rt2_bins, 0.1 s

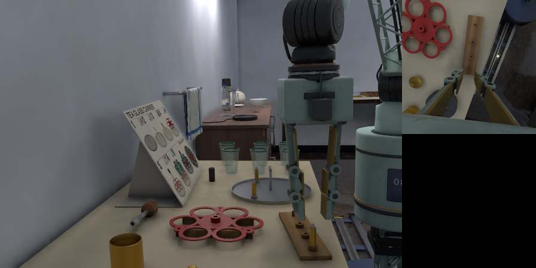R 809 -352 101, 0 0 -100, -19 98 0, 37. Camera 1535 -396 358, -96 -22 -16, -22 97 -4

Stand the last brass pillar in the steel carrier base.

0 128 128 120 128 128 128 202
